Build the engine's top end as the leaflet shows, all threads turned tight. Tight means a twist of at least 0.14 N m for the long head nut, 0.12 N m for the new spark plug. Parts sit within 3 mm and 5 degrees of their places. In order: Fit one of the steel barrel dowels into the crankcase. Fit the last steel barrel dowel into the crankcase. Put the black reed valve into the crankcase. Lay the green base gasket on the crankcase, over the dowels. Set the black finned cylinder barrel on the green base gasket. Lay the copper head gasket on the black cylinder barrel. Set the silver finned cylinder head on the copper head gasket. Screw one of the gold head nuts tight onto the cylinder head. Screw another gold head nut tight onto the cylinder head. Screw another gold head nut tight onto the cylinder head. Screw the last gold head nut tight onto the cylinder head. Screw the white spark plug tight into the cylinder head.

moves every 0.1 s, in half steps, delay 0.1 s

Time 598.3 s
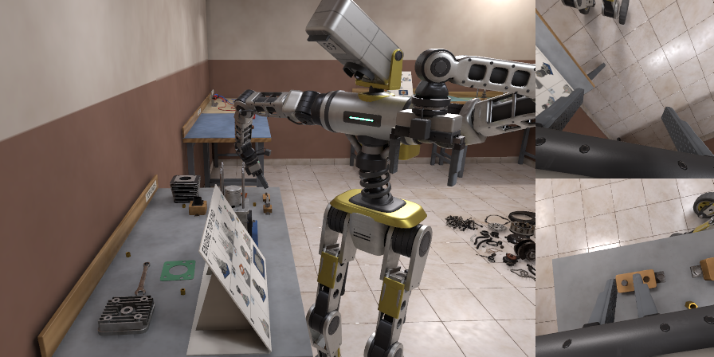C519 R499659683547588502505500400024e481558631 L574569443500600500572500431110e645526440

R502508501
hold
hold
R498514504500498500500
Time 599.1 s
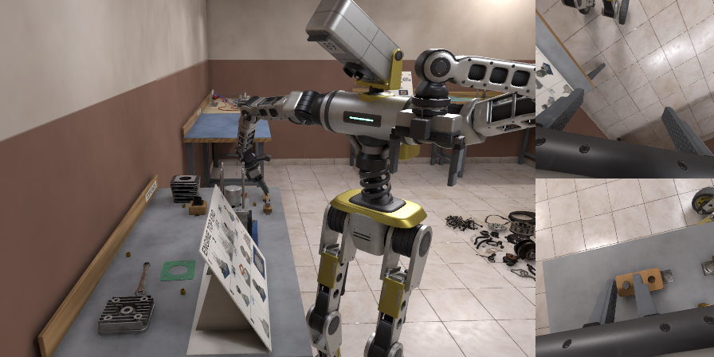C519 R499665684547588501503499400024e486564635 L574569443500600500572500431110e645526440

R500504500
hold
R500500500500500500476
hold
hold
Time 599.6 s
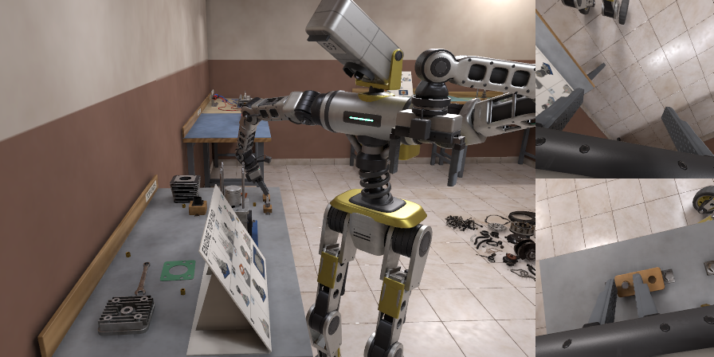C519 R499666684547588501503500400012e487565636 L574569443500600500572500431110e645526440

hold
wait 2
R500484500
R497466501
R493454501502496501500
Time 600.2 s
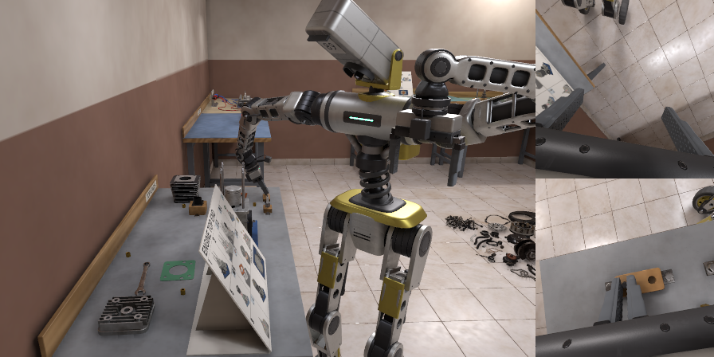C519 R499665684547588501503500400008e486564635 L574569443500600500572500431110e645526440

R487450500501488503500
R464444501498464505500
R442436502496442509500e454436451 Le500500500
R430434499495426511500
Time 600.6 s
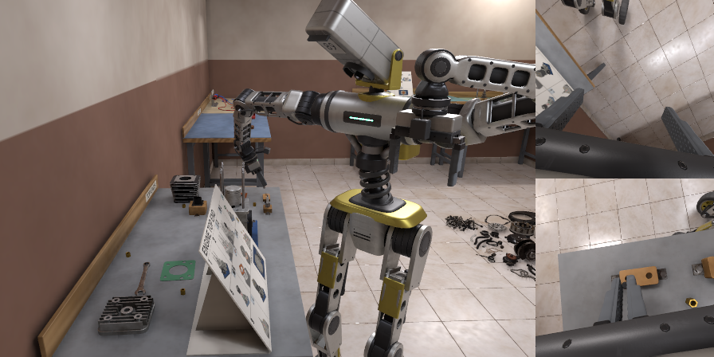C519 R495655684544589507516500401008e478555629 L574569443500600500572500431110e645526440

R430436495495420511500
R436440491494418508500
R439444485493418506500
R440446482494416504500
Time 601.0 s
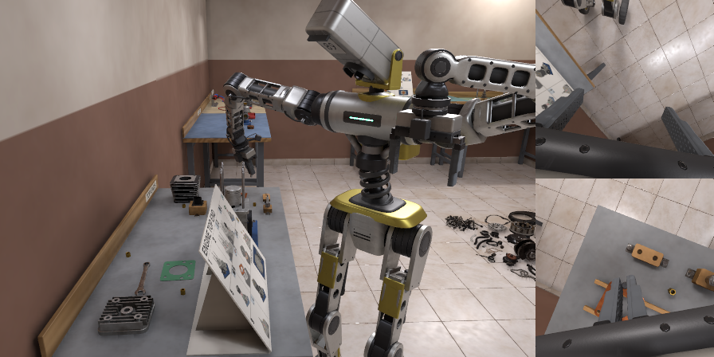C519 R481641683528593524566500425008e472539619 L574569443500600500572500431110e645526440

R442448478494416504500
R446450473492416503500
R451454471493416501500
R454456470494418499500
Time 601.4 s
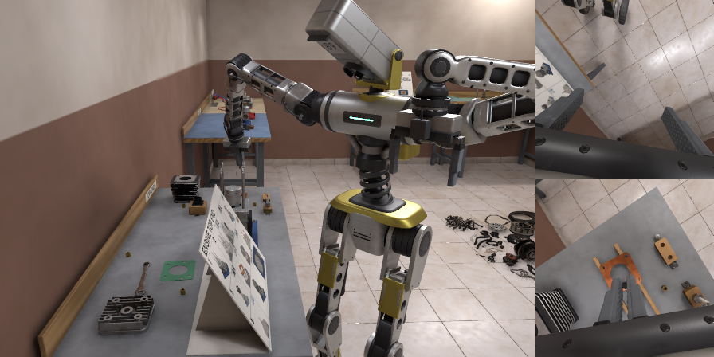C519 R468630678508595531597500477008e476523616 L574569443500600500572500431110e645526440

R456456467496418498500
R457456463496416498500
R460458462496416498500
R463460461496416498500
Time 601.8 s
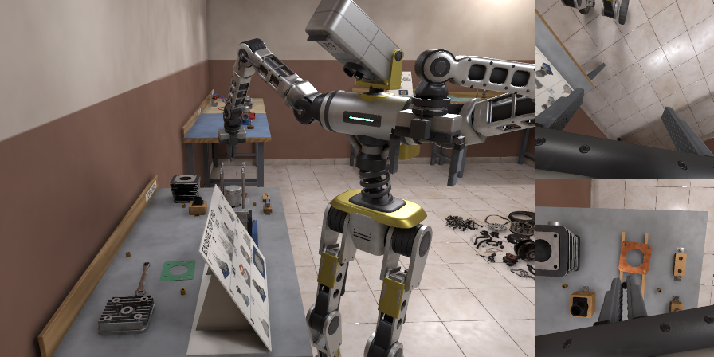C519 R459620671490596527593499537008e487511618 L574569443500600500572500431110e645526440

R464462457496418498500
R468462455498418499500
R471462454498416499500
R475464453498416499500
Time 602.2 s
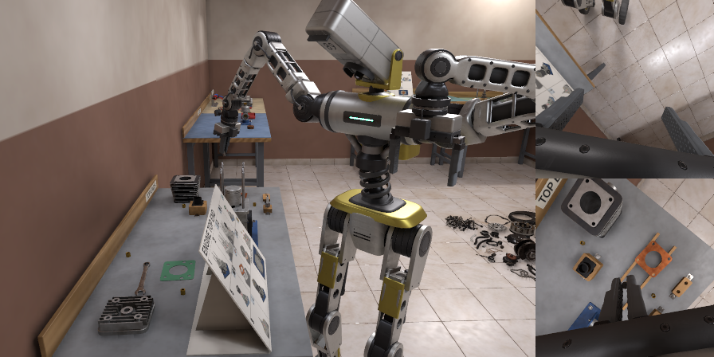C519 R451612663478596515555499584008e499504623 L574569443500600500572500431110e645526440

R478466453498418499500
R479468449500418500500
R482468448500416500500
R484470449499416502500
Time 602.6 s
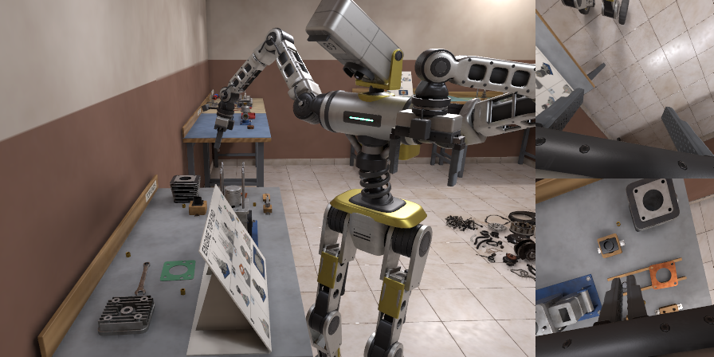C519 R447604652474597499496500600008e510504629 L574569443500600500572500431110e645526440

R486470448497418501500
R490472445497418501500
R493474444497418501500
R495476443497416501500
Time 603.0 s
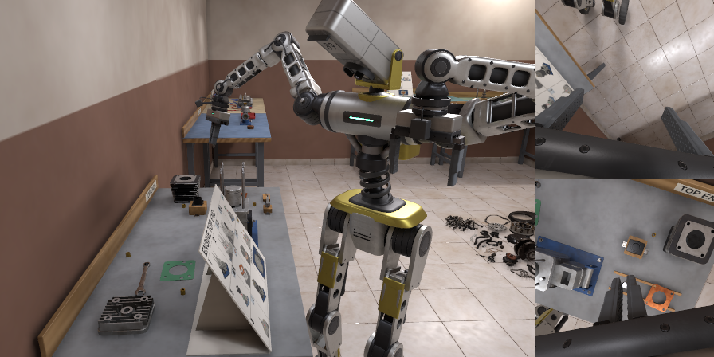C519 R444598641479596484439500580008e515508634 L574569443500600500572500431110e645526440

R497476444497416501500
R499476445497418501500
R503478444497418501500
R506480443496418500500
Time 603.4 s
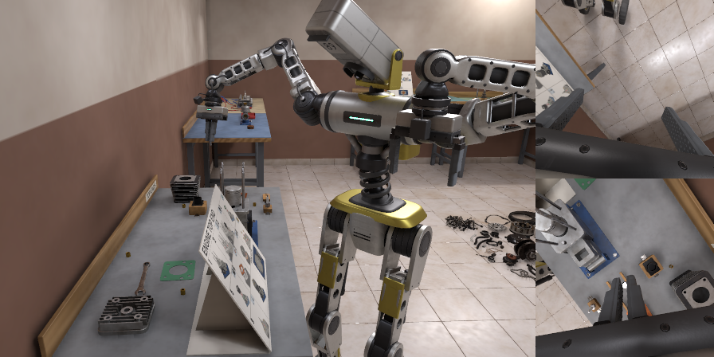C519 R443593629492596473405500530008e514513638 L574569443500600500572500431110e645526440

R506482443496418500500
R509484442496416498500
R512484444496416498500
R515486443495418498500
